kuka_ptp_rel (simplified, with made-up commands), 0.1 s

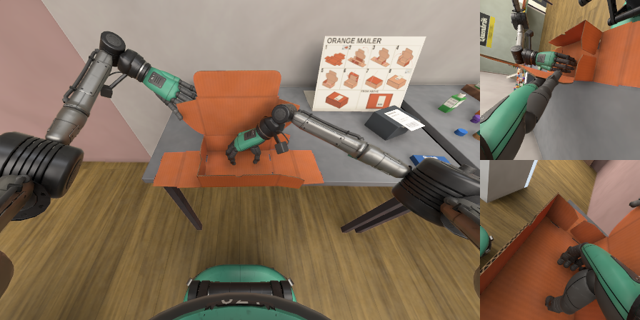R joints 66 32 -68 88 88 -64 -47, 499 -16 797, 1 0 -100, 0 100 0, 62, tips 15 9 124, 21 85 125, 4 88 125, -12 89 121, -27 89 109. L joints 73 27 -32 52 88 -97 -117, 640 202 925, 41 -25 -88, 53 85 1, 30, tips 59 -103 73, 25 -143 97, 4 -153 102, -18 -145 97, -40 -123 85. Torso joints 214. Base. Head 0 43. Camera 148 1 1256, 61 0 -79, 0 -100 0

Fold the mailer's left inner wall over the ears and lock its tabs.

R: PTP_REL {A1 0.01, A2 -0.01, A3 -0.01, A4 0.02, A5 -0.03, A6 0.00, A7 0.05}
R: GRIP(65.8)
L: PTP_REL {A1 1.95, A2 -1.59, A3 -0.56, A4 -4.10, A5 -0.36, A6 -0.86, A7 -3.31}
L: GRIP(28.8)
